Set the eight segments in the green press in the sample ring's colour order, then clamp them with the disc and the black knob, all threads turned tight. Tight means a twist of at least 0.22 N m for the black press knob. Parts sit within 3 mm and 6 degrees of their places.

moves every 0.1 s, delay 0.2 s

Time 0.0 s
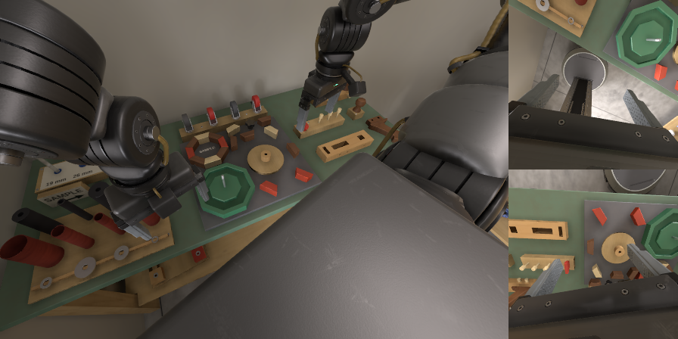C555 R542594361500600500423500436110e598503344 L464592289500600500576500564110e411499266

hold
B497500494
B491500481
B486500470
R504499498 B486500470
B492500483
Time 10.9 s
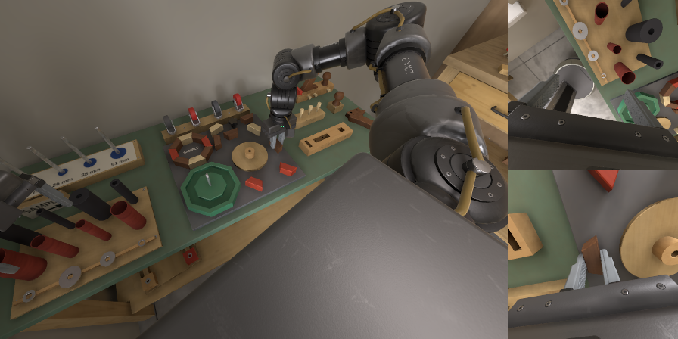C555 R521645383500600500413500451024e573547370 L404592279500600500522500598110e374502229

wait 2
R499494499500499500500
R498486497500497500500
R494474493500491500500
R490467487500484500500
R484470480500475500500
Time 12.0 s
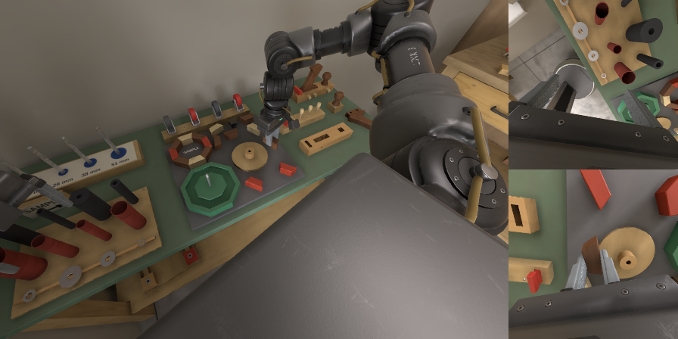C555 R514631374500600501439500420023e571540371 L404592279500600500522500598110e374502230

R475500470500460500500
R475500469500461500500
R475500469499461500500
R475500469499461500500
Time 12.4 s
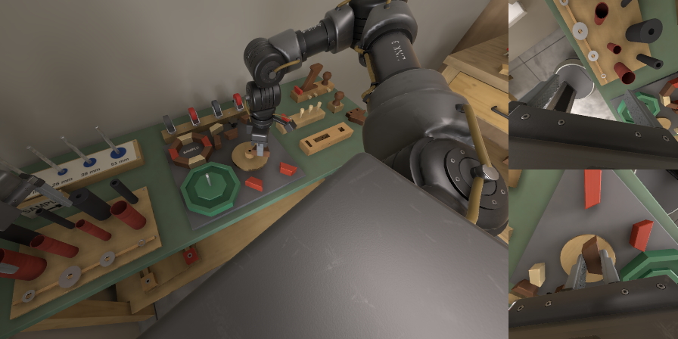C555 R504630361500600501491501400023e560537372 L404591279500600500522500598110e374502229

R475500470500460500500e462495500
R475500470500460500500e460493498
R475500469500460500500
R475500469500461500500
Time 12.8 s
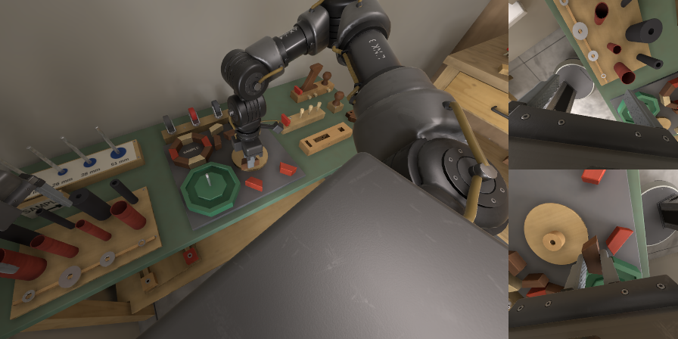C555 R494631349500600501544501410023e546536373 L404592279500600500522500598110e374502229

R475499470499462500500
R478499473499465500500
R481500476500470501500
R486500482500478501500
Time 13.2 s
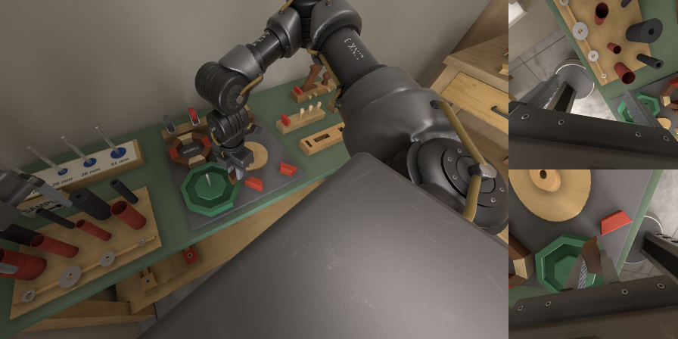C555 R484630337500600500584500446023e529535371 L404591279500600500522500598110e374502229

R491500489500486500500
R496500496500493500500
R499500499
hold
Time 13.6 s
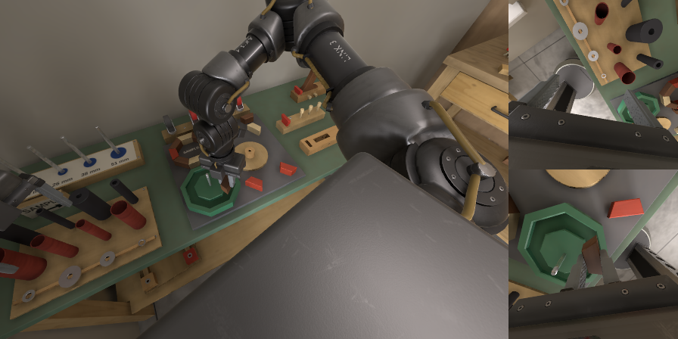C555 R479630330500600500596500472023e519535368 L404591279500600500522500598110e374502229

hold
R500504500
R500508500
R500512500e498507501
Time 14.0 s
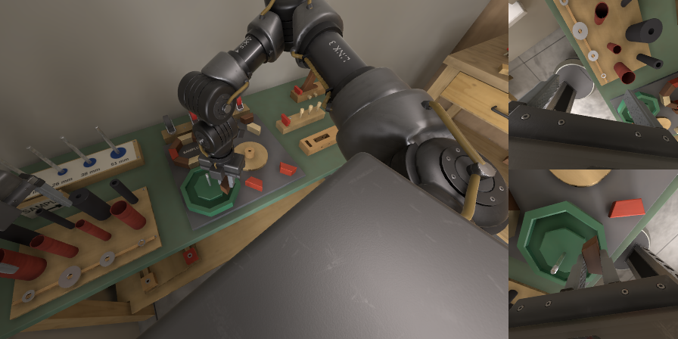C555 R479630330499600500596501472023e519535368 L404591279500600500522500598110e374502229

R501515500e496508500
R501515500e498510501
R500513500
R500510499
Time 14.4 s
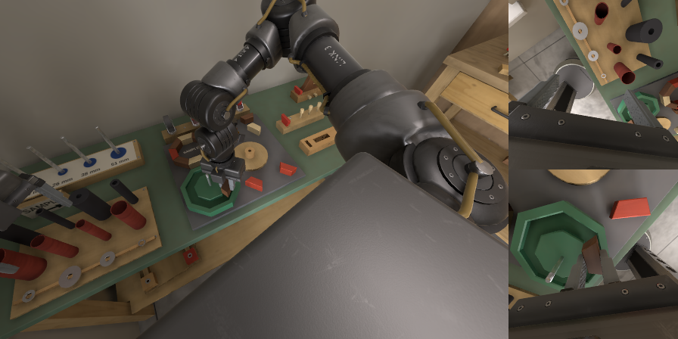C555 R479636330500600500596500472023e518538368 L404592279500600500522500598110e374502229

R500508499500500500512
R500505500
R500502500
hold
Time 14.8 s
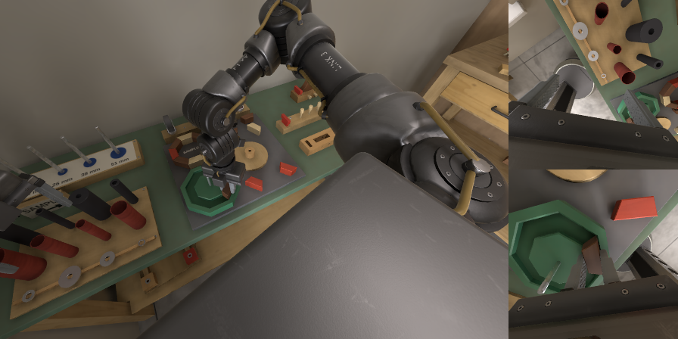C555 R479640330500600500596500472025e517542369 L404591279500600500522500598110e374502229

hold
R500500500
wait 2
R500493500
R501486500
R505479502500496500500
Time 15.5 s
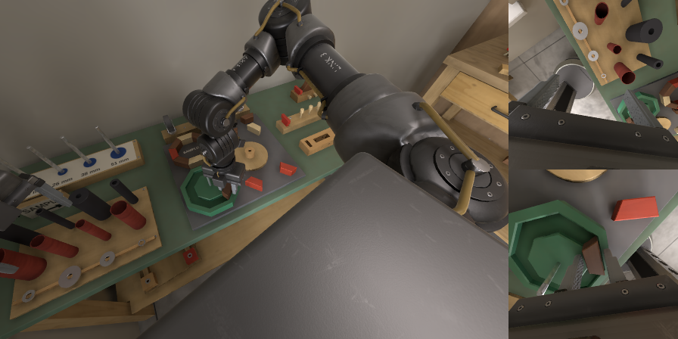C555 R479640330500600500596500472035e517542368 L404591279500600500522500598110e374502229

R511478505500490500500
R523485510500481500500
R533493515500473500500
R542498520500466500500
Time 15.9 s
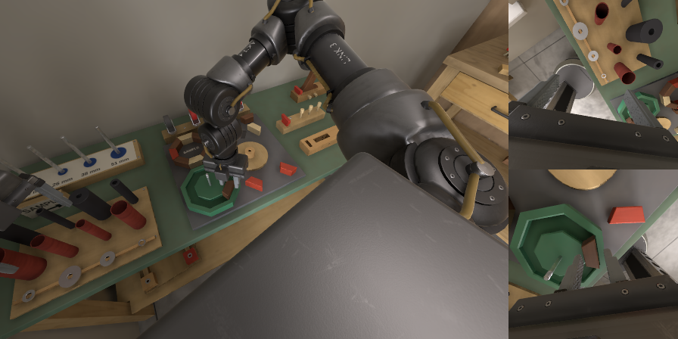C555 R482632332499600500598501481035e521537369 L404591279500600500522500598110e374502229

R547500522500461500500e557499507
R550501522500459499500
R549501522500459499500
R549504522500458500500
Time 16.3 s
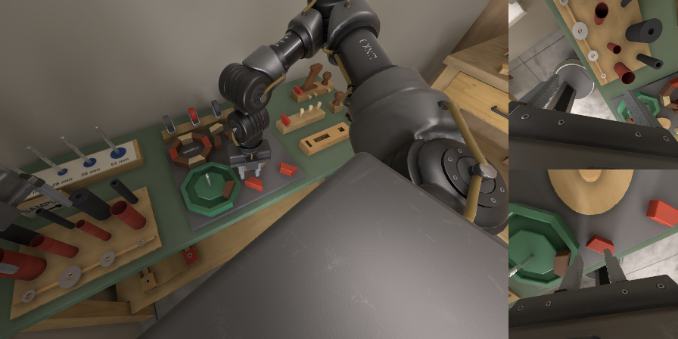C555 R499631340499600500596501528035e540536372 L404592279500600500522500598110e374502229

R548508522500459500500
R545512520500462500500
R539513518501467500500
R528511513501476499500
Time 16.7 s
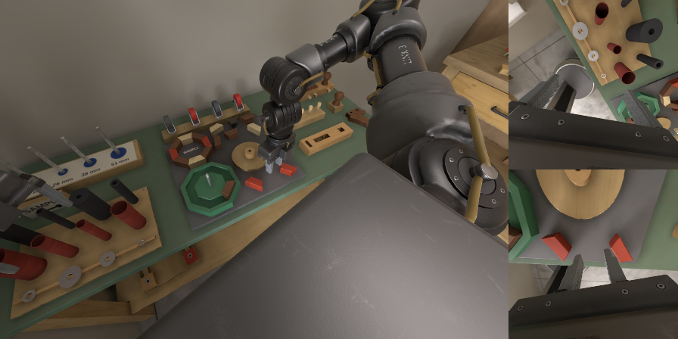C555 R518634349500600500566501575035e566539372 L404592279500600500522500598110e374502229

R518507508501484499500e519502494
R507503503500492500500e509499497
R502501501
hold
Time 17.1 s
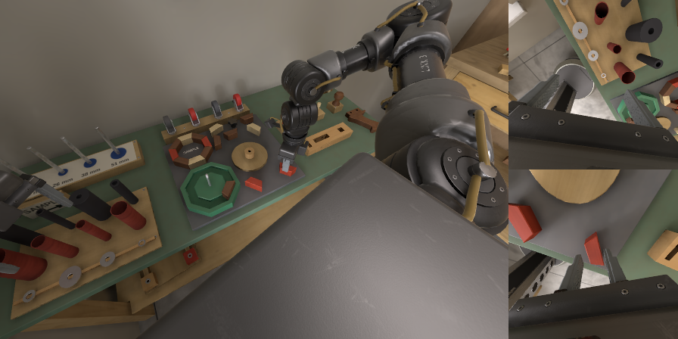C555 R529638354500600500540500592035e581544368 L404592279500600500522500598110e373502229

R500500500
hold
R499502500
R500508500
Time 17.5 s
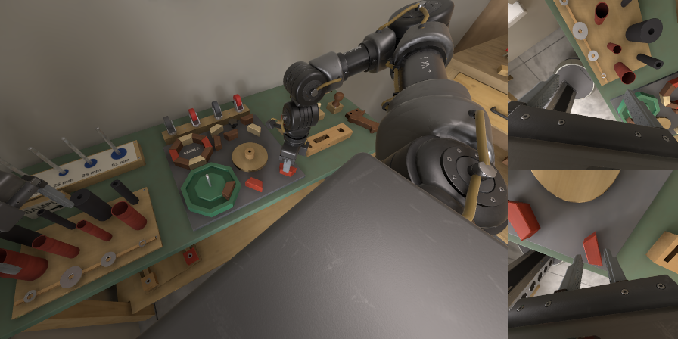C555 R529639354500600500539500592035e582544367 L404593279500600500522500598110e373502230

R500514500
R500518500
R500515500
hold
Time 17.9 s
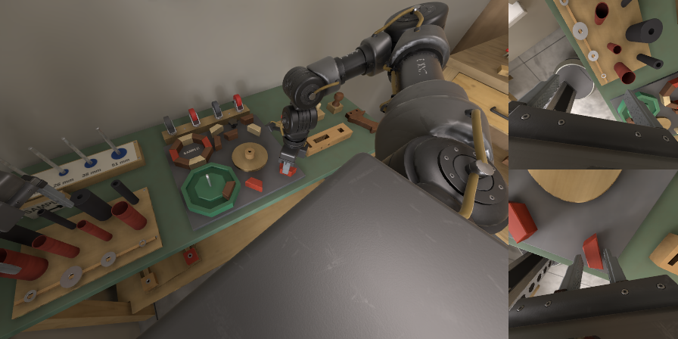C555 R529642354500600500539500592035e582546368 L404593279500600500522500598110e374502230

R500501500
hold
R500500500500501500464
R500501500
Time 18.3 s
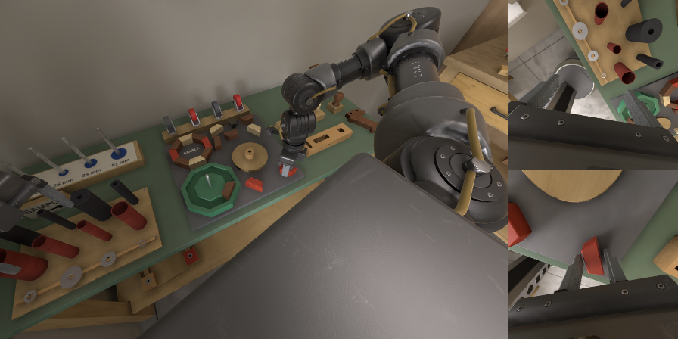C555 R529645354500600500539500592035e581548368 L404593279500600500522500598110e374502230

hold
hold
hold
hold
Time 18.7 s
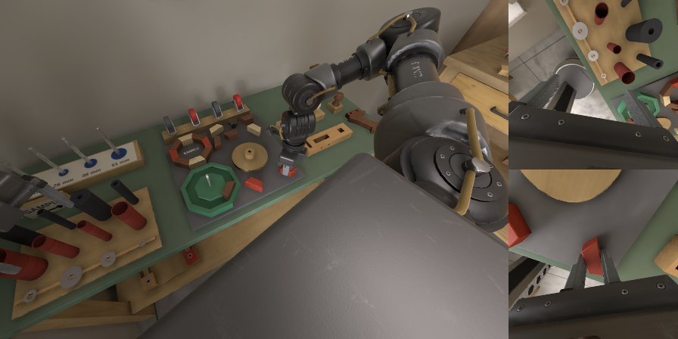C555 R529646354500600500540500592024e581548368 L404593279500600500522500598110e374502230

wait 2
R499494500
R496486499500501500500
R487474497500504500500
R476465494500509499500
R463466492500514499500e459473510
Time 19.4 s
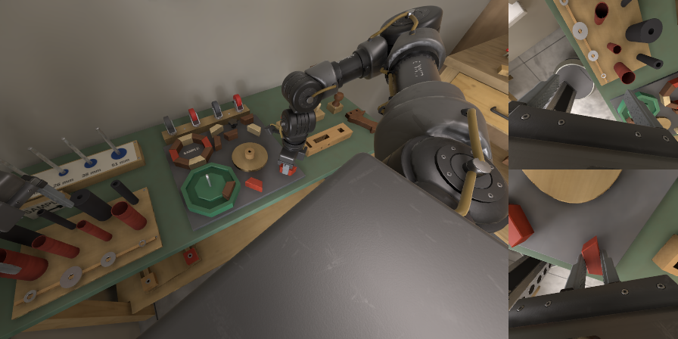C555 R528643354500600500540500591023e581547368 L404593279500600500522500598110e373502230

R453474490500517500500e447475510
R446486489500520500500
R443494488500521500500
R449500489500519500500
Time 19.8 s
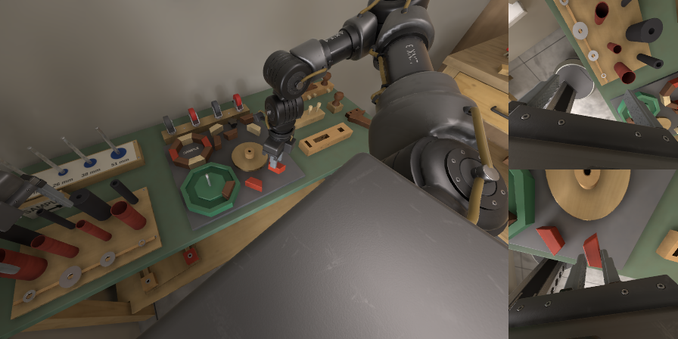C555 R515630351500600500555500583021e566537371 L404592279500600500522500598110e374502230

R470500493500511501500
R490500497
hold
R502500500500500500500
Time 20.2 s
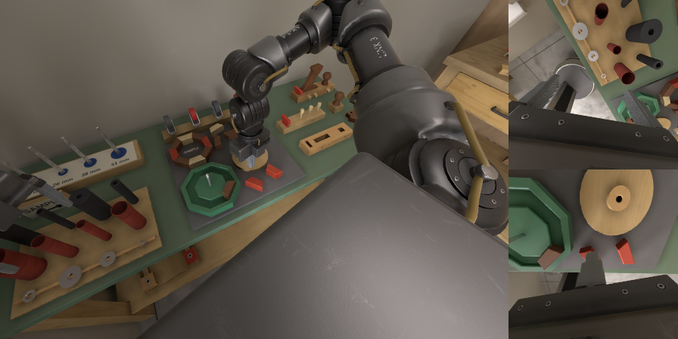C555 R497629347500600500573499568000e545535373 L404592279500600500522500598110e374502229

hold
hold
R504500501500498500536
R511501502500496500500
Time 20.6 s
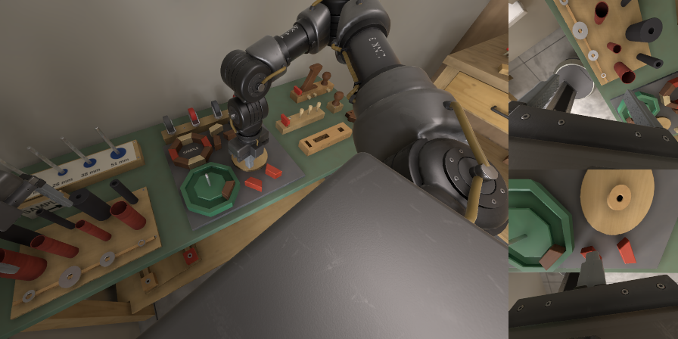C555 R496629346500600500574500567000e544535373 L404592279500600500522500598110e373502229

R523505505500493500500
R532511507500490500500
R537517509500488500500
R536519508500488500500
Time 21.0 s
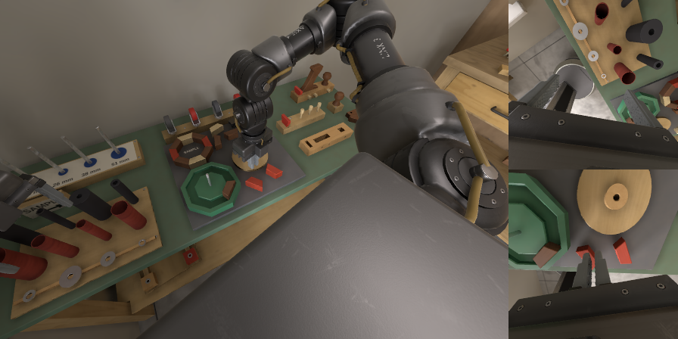C555 R501630348500600500570500571014e550536373 L404592279500600500522500598110e374502229

R527516506500491500500
R518511504500494500500
R508505502
hold
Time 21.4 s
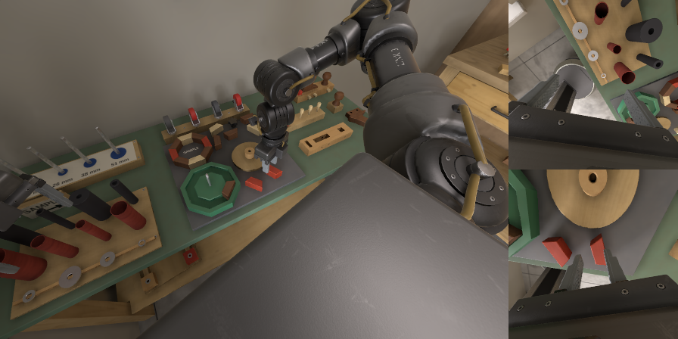C555 R514636351500600500559500581036e564542372 L404592279500600500522500598110e373502229

hold
hold
hold
R500506500
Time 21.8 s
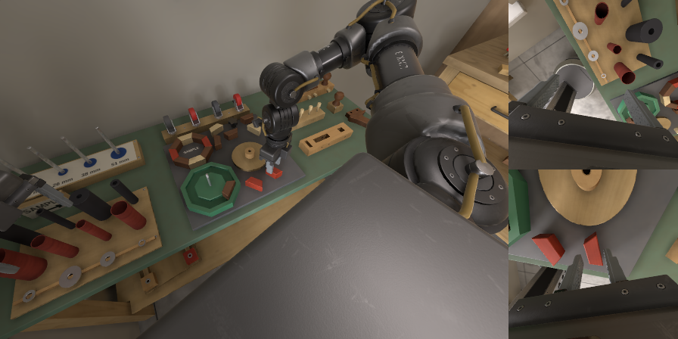C555 R516638351500600500557500582036e567543372 L404592279500600500522500598110e374502229

R500512500
R500516500
R500517500e494509501
R500512500
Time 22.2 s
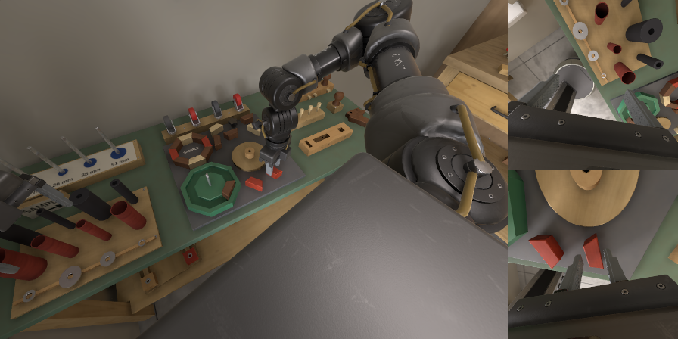C555 R516641351500600500557500582036e566545372 L404592279500600500522500598110e374502229

R500505500500500500500
hold
R500499499500500500464
hold
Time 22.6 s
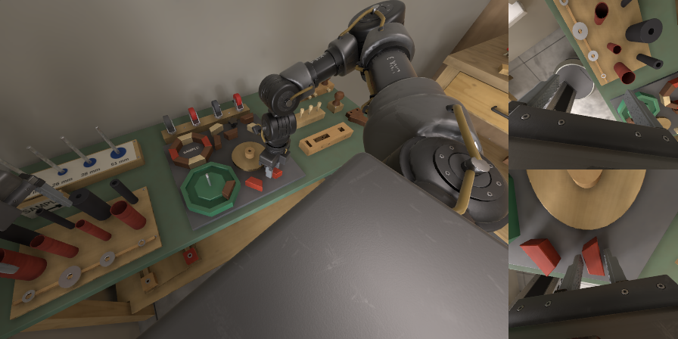C555 R516644351500600500557500582036e565547372 L404591279500600500522500598110e374502229

R500500500
hold
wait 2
R499495500
R496487499500501500500
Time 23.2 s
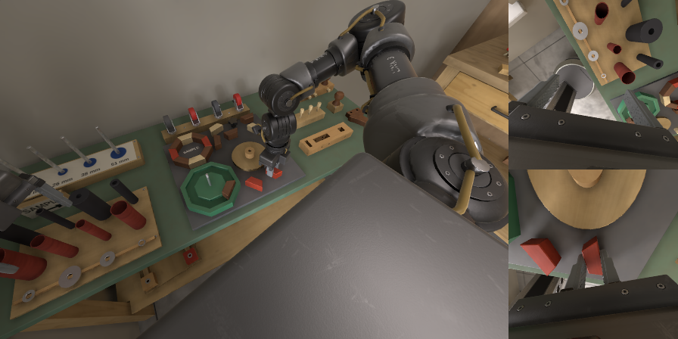C555 R516644351500600500557500582023e565547372 L404591279500600500522500598110e374502229

R487475497500504500500
R477466495500508500500
R465466492500512499500
R455473490500516499500e451476502
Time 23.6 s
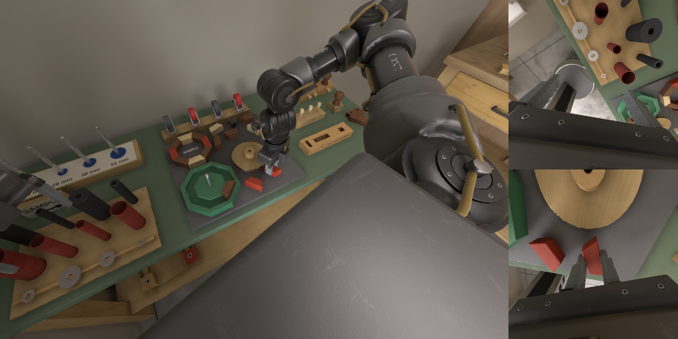C555 R514639351500600500558500581023e564544372 L404591279500600500522500598110e374502229

R448485489500518500500e442483499
R446494488500519500500
R451500488500518500500
R457503490500515501500
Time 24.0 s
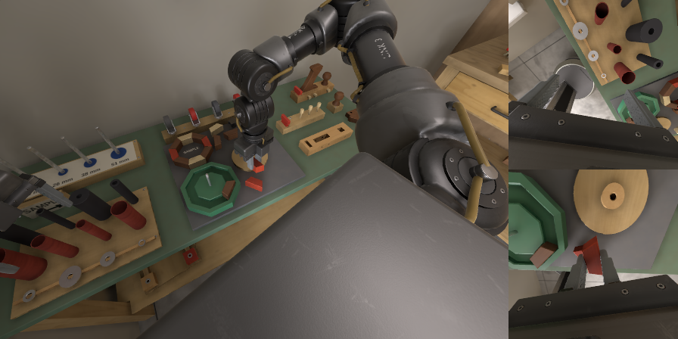C555 R497629347500600500574499568023e546535373 L404592279500600500522500598110e374502229

R470505493500511501500
R482505496500507501500
R492503498
hold
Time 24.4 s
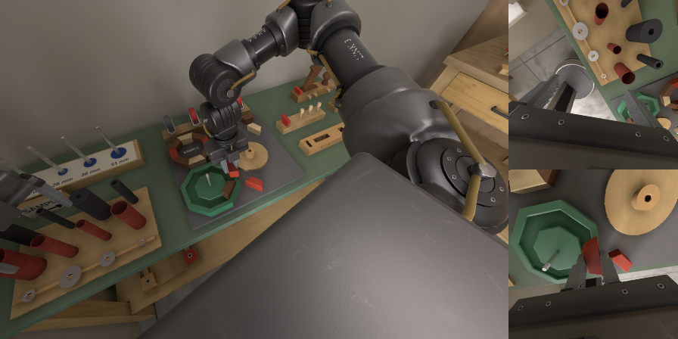C555 R480630343500600500586500551023e528535371 L404592279500600500522500598110e374502229

hold
R500500500
hold
R500502500
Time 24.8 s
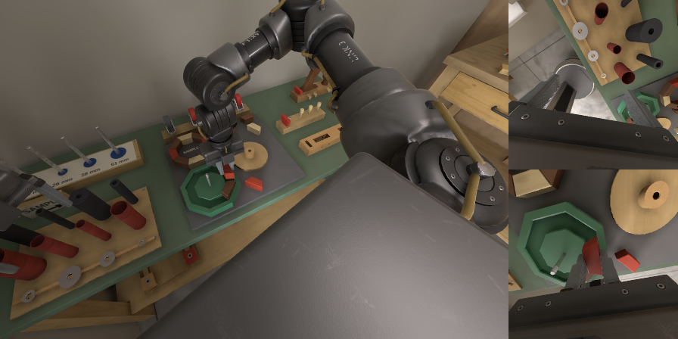C555 R478630343500600500588500548023e526536370 L404592279500600500522500598110e374502229

R500505499
R500510499
R500514500
R500515500
R500514500
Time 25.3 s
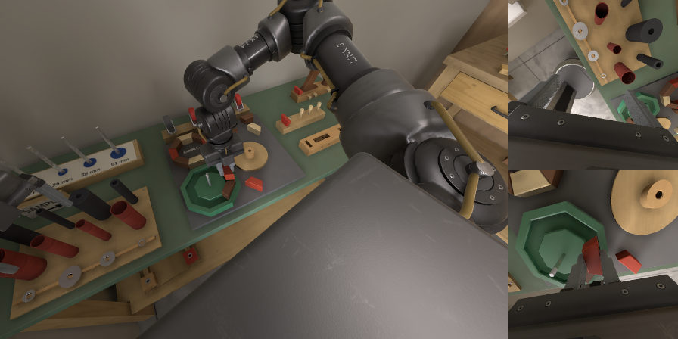C555 R478632342500600500588500548023e525538370 L404592279500600500522500598110e374502229

R500512500
R500509500
R500507499500500500512
hold
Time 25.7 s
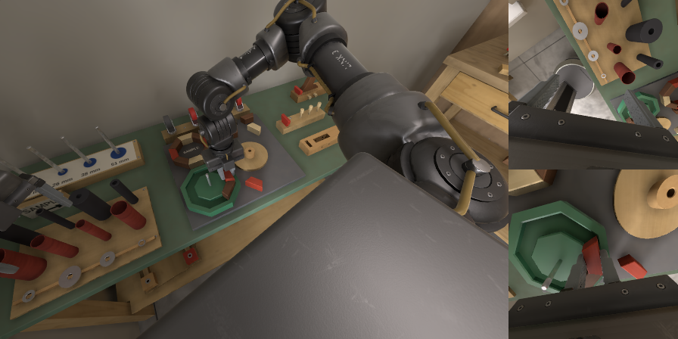C555 R478638342500600500588500548023e524542371 L404592279500600500522500598110e374502229

R500501500
hold
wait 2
R500495501
R501488503500498500500
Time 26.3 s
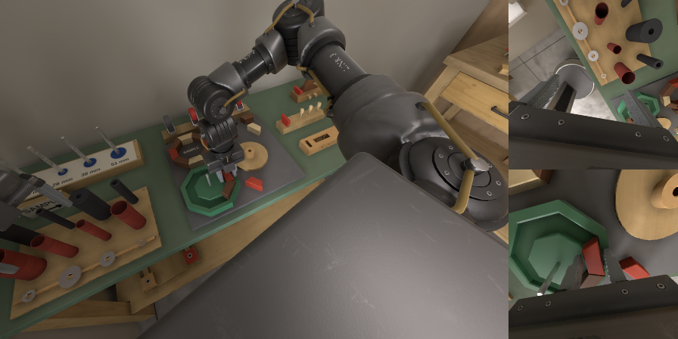C555 R478640342500600500588500548035e524544371 L404592279500600500522500598110e374502229

R502477511500494500500e509479500
R504470519500489500500
R506471532500482500500
R509479541500476499500
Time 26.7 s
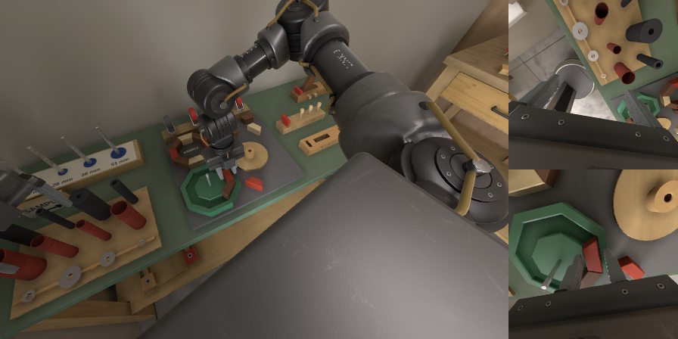C555 R478636344500600500586500551035e526540371 L404592279500600500522500598110e374502229

R510488549500472499500
R510496552500470500500
R511499554500469500500
R511500553500468500500
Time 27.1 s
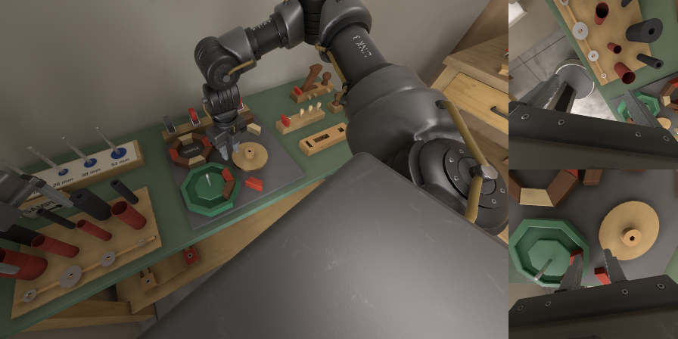C555 R481627359500600500567500574035e535533372 L404592279500600500522500598110e374502230

R511500553500468500500e504494499
R510502553500468500500e500496499
R510504554501469500500e497503500
R510509554501469500500e493514502
